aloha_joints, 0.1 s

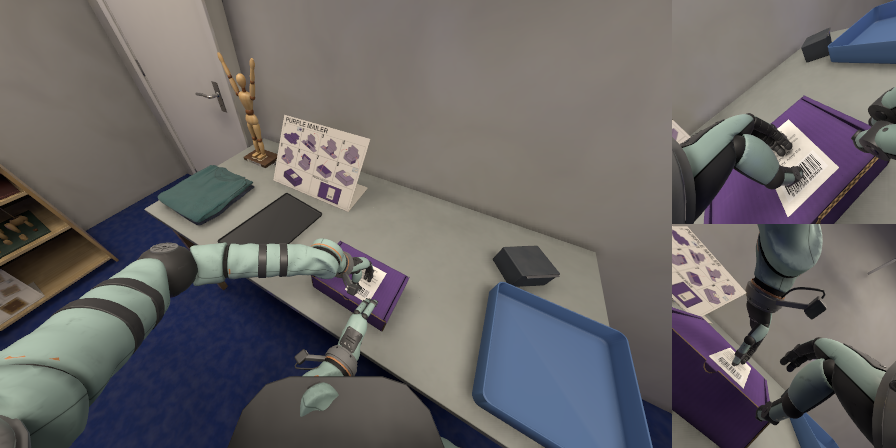R joints 0 4 -67 103 50 128 -143, 302 -68 129, 57 -40 -72, 59 -40 70, 61, tips 12 3 105, 18 76 106, 3 76 106. L joints 61 25 -81 91 57 -47 64, 410 -79 92, -19 -18 -97, -74 67 1, 26, tips 13 -20 104, 18 -58 106, 3 -59 106. Torso joints 327. Base. Head 0 45. Camera 98 0 685, 67 0 -74, 0 -100 0
[1.063, 0.443, -1.412, 1.583, 0.995, -0.827, 1.117, 0.32, 0.013, -0.020, 0.104, 0.018, -0.058, 0.106, 0.003, -0.059, 0.106, 0.004, 0.064, -1.165, 1.804, 0.881, 2.237, -2.501, 0.75, 0.012, 0.003, 0.105, 0.018, 0.076, 0.106, 0.003, 0.076, 0.106, 0.327, 0.000, 0.000, 0.000, 0.001, 0.785]

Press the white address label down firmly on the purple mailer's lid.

[1.055, 0.438, -1.416, 1.569, 0.988, -0.815, 1.107, 0.32, 0.013, -0.020, 0.104, 0.018, -0.058, 0.106, 0.003, -0.059, 0.105, 0.005, 0.064, -1.164, 1.803, 0.882, 2.237, -2.501, 0.75, 0.012, 0.003, 0.105, 0.018, 0.076, 0.106, 0.003, 0.076, 0.106, 0.327, 0.000, 0.000, 0.000, -0.001, 0.787]
